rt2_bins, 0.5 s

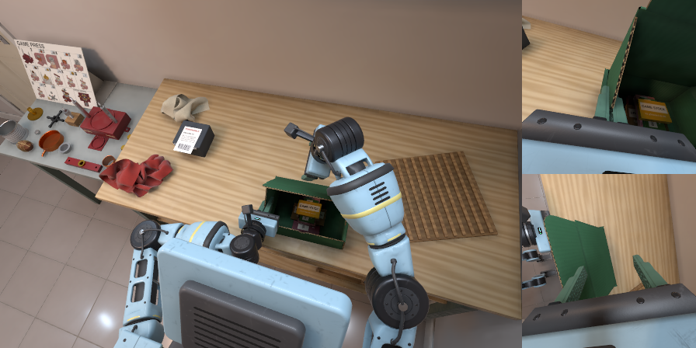R 643 -19 327, 24 34 -91, 97 0 25, 80. L 589 101 125, 91 -1 -41, -1 -100 -1, 2. Base. Camera 250 -121 1034, 41 27 -87, 29 -94 -15

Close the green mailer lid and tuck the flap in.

0 119 127 124 128 128 128 69 128 128 128 128 128 128 255 128 128 128
